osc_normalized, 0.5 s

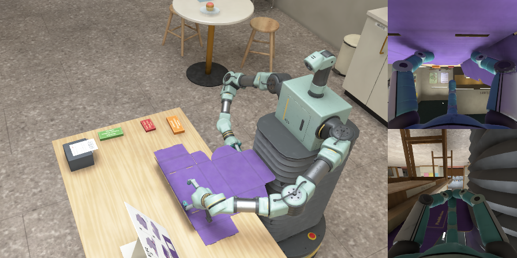R 275 -114 715, 9 95 -29, -85 22 48, 2, tips 0 -8 146, 8 4 147, -8 4 147. L 633 50 835, 3 -79 -62, 86 34 -39, 80, tips 0 48 146, 41 -24 146, -42 -24 146. Base. Camera 1122 950 2127, -35 -66 -67, -90 44 4

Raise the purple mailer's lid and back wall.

[0.077, 0.411, 0.192, 0.006, 0.139, -0.041, 1.00, 0.000, 0.000, 0.000, 0.000, 0.000, 0.000, 0.000, 0.000, 0.000, 0.001, 0.002, -0.001, 0.000, 0.000, 0.000, -0.28, 0.000, 0.000, 0.000, 0.007, 0.001, -0.001, 0.000, 0.000, 0.000, 0.000, 0.000, 0.000]
